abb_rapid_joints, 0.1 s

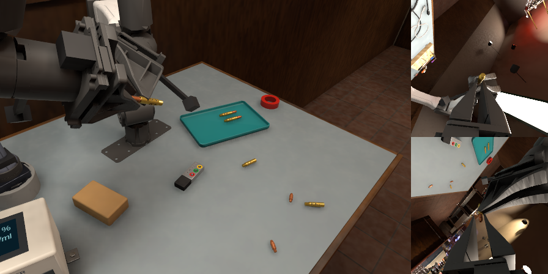R joints 51 2 87 24 68 26, 291 111 305, 25 90 -37, -73 42 54, 19. L joints 25 -63 154 -9 63 -55, 286 142 294, 60 -79 13, 34 40 85, 9. Camera 584 -111 527, -46 64 -62, 79 62 5
T_ROB_R: MoveAbsJ [50.6,2.2,87.2,24.2,67.7,25.8], vmax, fine, tool0;
T_ROB_R: g_MoveTo 19.4;
T_ROB_L: MoveAbsJ [25.4,-63.4,153.6,-8.8,63.0,-55.0], vmax, fine, tool0;
T_ROB_L: g_MoveTo 8.9;

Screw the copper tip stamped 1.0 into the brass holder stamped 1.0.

T_ROB_R: MoveAbsJ [51.6,1.9,87.4,23.3,65.2,2.4], vmax, fine, tool0;
T_ROB_L: g_MoveTo 4.4;
